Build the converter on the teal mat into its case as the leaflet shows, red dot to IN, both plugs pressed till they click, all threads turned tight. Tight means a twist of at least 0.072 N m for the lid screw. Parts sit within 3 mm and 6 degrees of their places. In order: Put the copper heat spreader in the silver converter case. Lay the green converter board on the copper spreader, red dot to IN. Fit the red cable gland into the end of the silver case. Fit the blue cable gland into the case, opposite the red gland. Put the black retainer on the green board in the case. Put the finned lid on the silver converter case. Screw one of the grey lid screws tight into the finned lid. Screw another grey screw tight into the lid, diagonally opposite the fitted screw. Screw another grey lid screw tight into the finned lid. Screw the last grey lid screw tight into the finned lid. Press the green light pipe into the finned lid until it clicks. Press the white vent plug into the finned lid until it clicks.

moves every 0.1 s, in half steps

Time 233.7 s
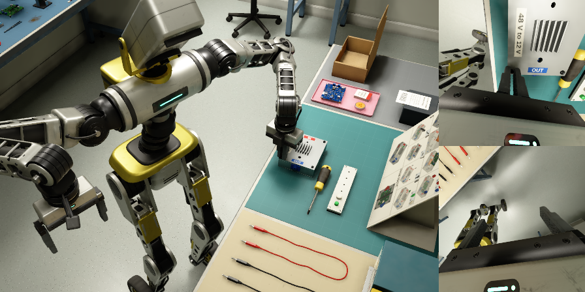C545 R425702386500600500425500434110e363666418 L551775511501600500580499440007e551719583

L500500500500616500500
L500500500500618500500
L500500500502618499500
L500500500502618499500
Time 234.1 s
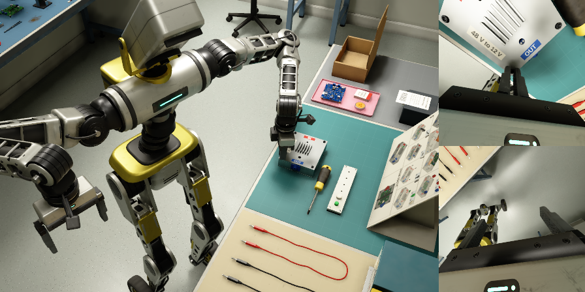C545 R425702386500600500425500434110e363666418 L551775511500600500494500400007e555712582

L500500500500618500500
L501500502500618500500
L501500502502616499500
L501500502502616499500
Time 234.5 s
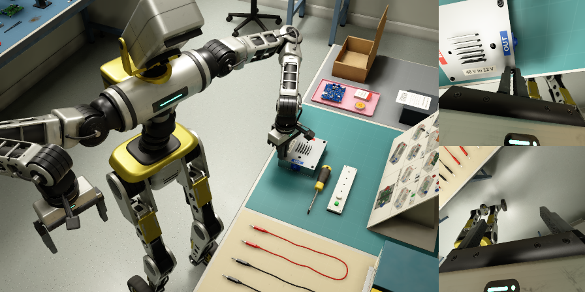C545 R425702386500600500425500434110e363666418 L551775511500600500420500440007e556708582

L501500502502618499500
L501500502502618499500
L501500502502618499500
L501500502500618500500
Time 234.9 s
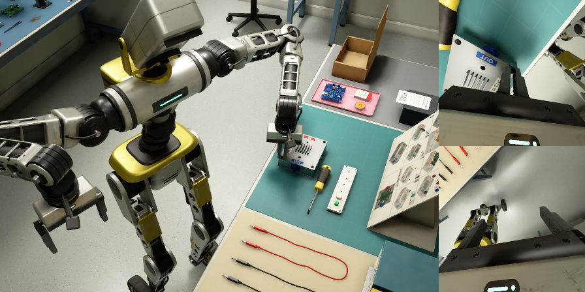C545 R425702386500600500425500434110e363666418 L551775511500600500403500524007e557707581

L501500502500618500500
L501500502502618499500
L501500502501618497500
L501500502499618498500
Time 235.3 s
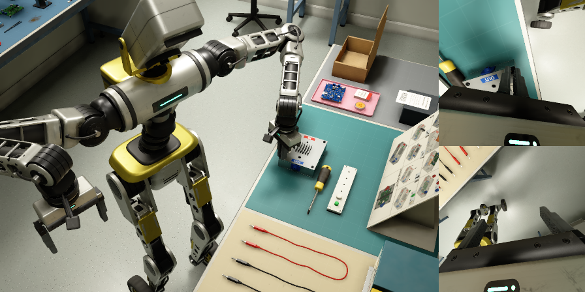C545 R425702386500600500425500434110e363666418 L551775511500600500457500590007e557705581

L501500502500618500500
L503500501502618499500
L503500501502618499500
L503500501502616499500
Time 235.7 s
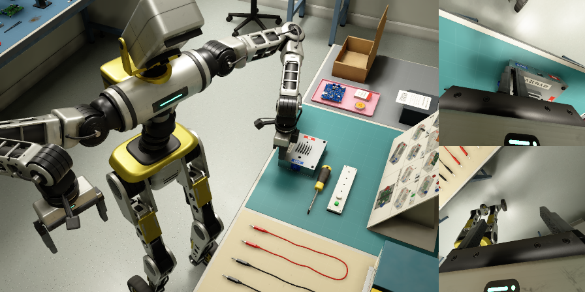C545 R425702386500600500425500434110e363666418 L550775511500600500532500595007e558705581

L503500501499616498500
L503500501499618498500
L502500499500610500500
L502500499502570499500
